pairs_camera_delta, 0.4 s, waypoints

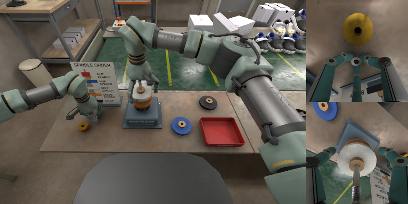R -54 -50 577, 0 64 77, -100 1 -1, 114, tips 0 -65 147, 56 32 147, -56 32 147. L -303 79 693, 0 64 77, -100 0 0, 19, tips 0 17 145, 17 -9 146, -14 -9 145. Base. Head 0 50. Camera 1384, 0 -64 -77

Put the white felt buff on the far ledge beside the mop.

R: position x=+1 y=+0 z=+0 rotation rx=+0.0 ry=-0.1 rz=+0.1 grip=-11 thumb thumb_x=+0 thumb_y=+10 thumb_z=+0 index index_x=-7 index_y=-4 index_z=+0 middle middle_x=+7 middle_y=-4 middle_z=+0 | L: position x=+1 y=+0 z=+0 grip=-15 thumb thumb_x=+0 thumb_y=-5 thumb_z=-2 index index_x=-8 index_y=+6 index_z=-4 middle middle_x=+4 middle_y=+2 middle_z=-2 | base forward=+0 left=+0 turn_left=+0.0 | head pan=+0.0 tilt=-0.1
